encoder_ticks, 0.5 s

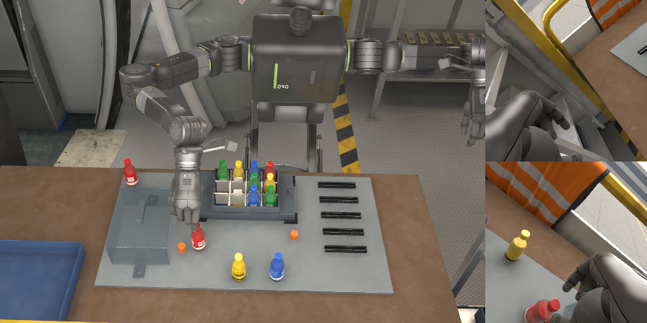R joints 110 49 -90 87 -108 68 -138, 636 -268 133, 6 1 -100, 100 0 6, 19, tips 14 23 124, 15 71 126, 7 44 74, -10 40 66, -22 39 60. L joints 138 91 -92 115 89 -88 24, 402 431 211, 6 0 -100, -100 1 -6, 20, tips 15 -22 124, 15 -72 126, 7 -43 74, -10 -40 66, -21 -39 59. Torso joints 203. Base. Camera 1336 -132 1087, -69 -2 -73, -3 100 0
3300,2601,1029,3033,820,2827,472,19,14,23,124,15,71,126,7,44,74,-10,40,66,-22,39,60,3615,3082,1000,3354,3063,1052,2318,20,15,-22,124,15,-72,126,7,-43,74,-10,-40,66,-21,-39,59,203,0,0,2048

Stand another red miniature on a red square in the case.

3293,2603,1027,3040,814,2821,480,19,15,23,124,15,70,126,7,43,74,-10,40,66,-22,39,60,3615,3082,1000,3354,3063,1052,2318,20,15,-22,124,16,-72,125,7,-44,74,-10,-40,65,-22,-39,59,203,0,0,2048
